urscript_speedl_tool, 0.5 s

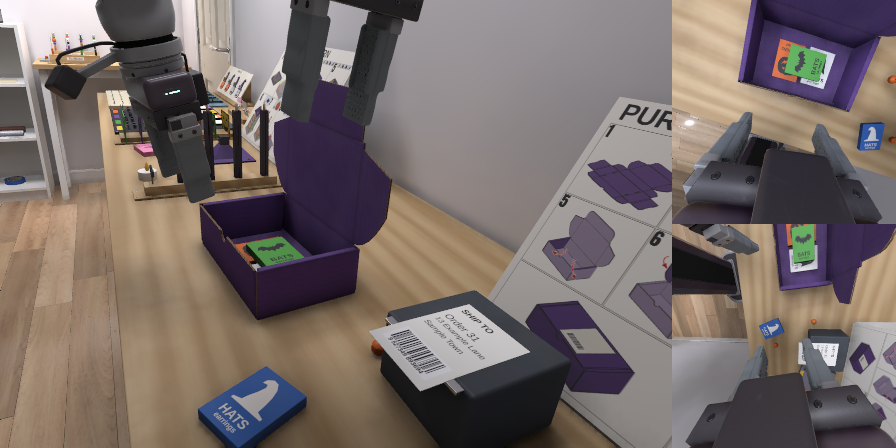R -1 59 370, -16 99 3, 81 11 58, 51. L -169 177 516, 16 98 12, 59 1 -81, 87. Base. Camera 318, 3 40 91, 100 -6 0

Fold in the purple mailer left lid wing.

speedl(in_tool([-0.023, 0.070, 0.000, -0.10, 0.05, 0.05]), a=5) # right
rq_move(117) # right
speedl(in_tool([0.047, -0.050, -0.002, -0.06, -0.10, 0.55]), a=5) # left
rq_move(128) # left
set_base([0.000, 0.000, 0.000])
